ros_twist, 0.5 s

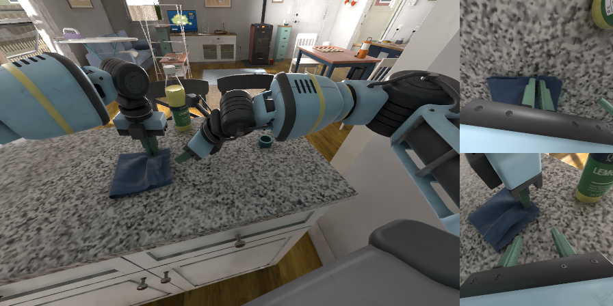R 561 -11 951, 43 57 -70, 80 -60 1, 60. L 614 86 936, 2 6 -100, -24 -97 -7, 8. Camera 212 -26 1252, 69 -23 -69, -32 -95 0

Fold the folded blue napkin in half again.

right_twist: {linear: {x: -0.005, y: 0.041, z: 0.000}, angular: {x: 0.00, y: 0.00, z: -0.12}}
right_gripper: {position: 0.021}
left_twist: {linear: {x: 0.000, y: -0.003, z: 0.003}, angular: {x: -0.18, y: 0.06, z: 0.00}}
left_gripper: {position: 0.008}
